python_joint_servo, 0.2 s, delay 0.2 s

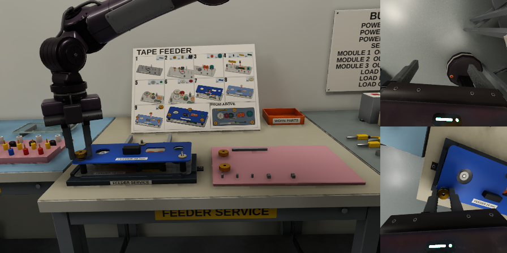R joints 52 -6 -48 30 -65 -54 125, 551 7 69, 0 0 -100, -46 -89 0, 24. L joints 74 58 -94 85 -72 -7 115, 486 356 158, 0 0 -100, 0 -100 0, 110. Torso joints 945. Base. Camera -14 278 307, 63 -71 -31, -76 -65 -4
right.servo_j([0.901, -0.113, -0.842, 0.518, -1.127, -0.934, 2.180])
right.gripper.move(0.024)
left.servo_j([1.283, 1.020, -1.633, 1.479, -1.248, -0.122, 2.016])
left.gripper.move(0.110)
torso.move(0.945)
base.move(0.000, 0.000, 0.000)

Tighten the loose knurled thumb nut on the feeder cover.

right.servo_j([0.903, -0.114, -0.842, 0.513, -1.127, -0.934, 2.177])
right.gripper.move(0.039)
